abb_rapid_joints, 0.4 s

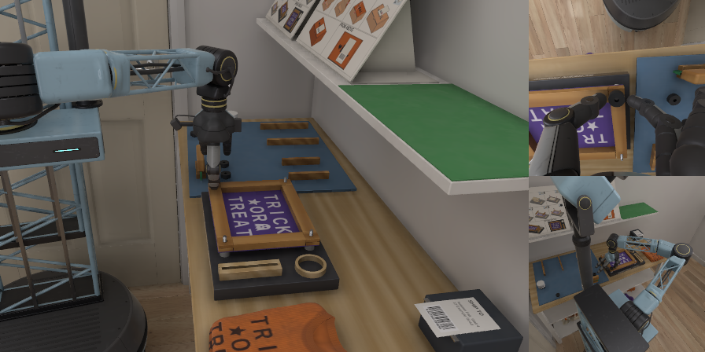R joints -5 75 91 120 -77 83 -38, 307 487 92, 0 0 -100, -96 29 0, 35, tips 0 -30 176, 30 125 157, 0 28 178, -30 124 157. Torso joints 468. Base. Camera 1330 225 621, -83 32 -45, 34 94 4
MoveAbsJ [-5.4,75.3,90.6,120.5,-76.8,83.1,-38.2], vmax, fine, tool0;
g_MoveTo 34.6;
Set_thumb [0.0,-29.8,175.5];
Set_index [30.3,124.7,156.8];
Set_middle [0.0,28.1,177.9];
Set_ring [-30.3,124.2,157.1];
Set_torso [467.6];
Set_base [0.0,0.0,0.0];

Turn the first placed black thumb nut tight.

MoveAbsJ [-5.5,78.2,92.6,120.4,-78.4,86.3,-76.3], vmax, fine, tool0;
g_MoveTo 35.2;
Set_thumb [0.0,-29.6,175.6];
Set_index [30.3,124.3,157.3];
Set_middle [0.0,28.2,177.8];
Set_torso [466.8];
Set_base [-0.1,0.0,0.0];
